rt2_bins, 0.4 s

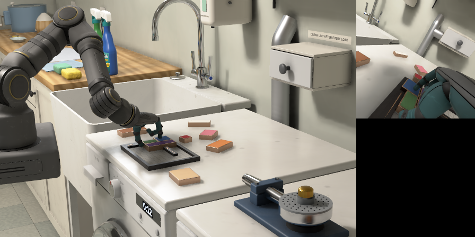R 430 -31 878, 17 37 -91, 95 18 25, 29, tips 13 10 104, 12 68 106, 5 36 61. Base. Camera 127 -1579 1373, 23 93 -27, 97 -25 -4

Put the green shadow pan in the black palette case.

0 136 130 146 119 129 135 82 128 113 128 128 141 128 128 128 129 128 128 128
